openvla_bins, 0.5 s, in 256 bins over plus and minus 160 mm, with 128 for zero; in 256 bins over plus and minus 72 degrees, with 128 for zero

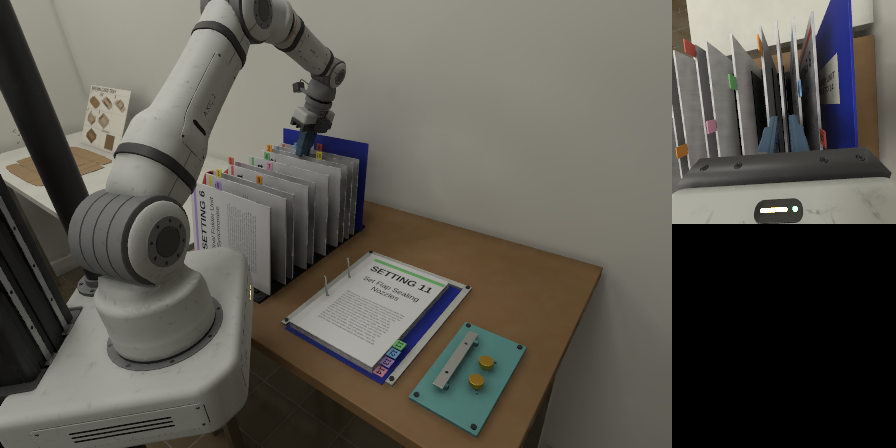R -90 -197 1153, -32 79 52, 64 -22 74, 14. Base. Camera 609, -8 -87 -49

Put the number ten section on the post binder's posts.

128 136 131 128 128 128 33 128 128 128
